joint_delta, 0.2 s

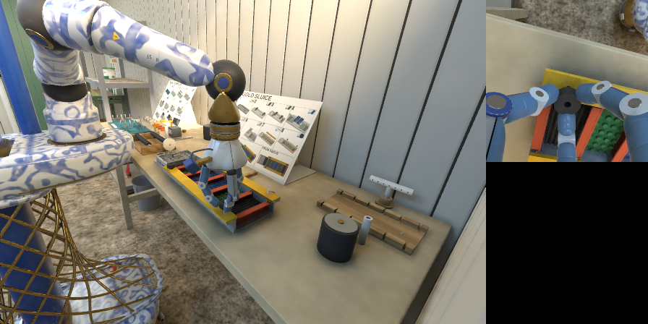R joints 96 64 55 71 -52 70 -115, 272 -542 77, 0 -1 -100, 27 96 -1, 20, tips 0 -17 146, 16 9 146, -16 9 146. Torso joints 579. Base. Camera 27 -889 348, 60 71 -38, 77 -63 4

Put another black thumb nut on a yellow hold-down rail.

R499502498499499498500485t500512494i486490492m515492492 B500500500
